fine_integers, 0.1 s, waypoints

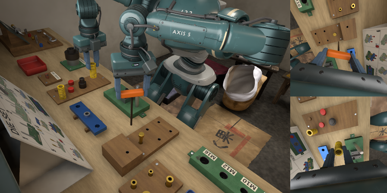R 437 -108 159, 0 0 -100, -100 -1 0, 26. L 476 180 210, 0 0 -100, 89 -46 0, 69. Base. Camera 796 547 573, -57 -55 -61, -74 67 7
43749,-10791,15923,-22346,22044,7,2589,47629,17996,20970,-26798,-16394,78,6881,0,0,0

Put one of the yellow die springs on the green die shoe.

39548,-3299,18629,-22369,21979,147,35,52474,22653,19305,-23333,-21041,45,5885,40,56,3
